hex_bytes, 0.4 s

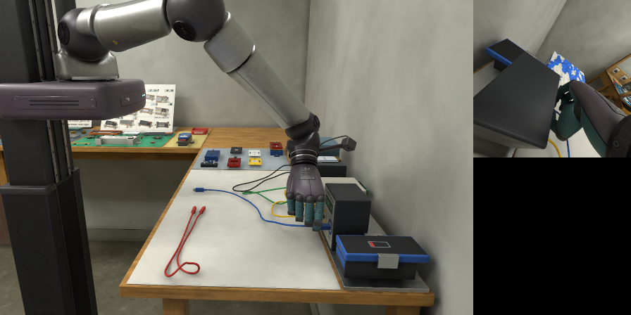R 160 334 630, 2 100 -9, -11 -8 -99, 0, tips 17 38 105, 20 54 107, 6 44 68, -10 41 59, -22 39 53. Base. Camera 377, 0 27 96, 100 0 0

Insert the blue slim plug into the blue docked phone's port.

800800800800800800F377FE7D88107F482F8128037FF8248028048347FF80581A800800800
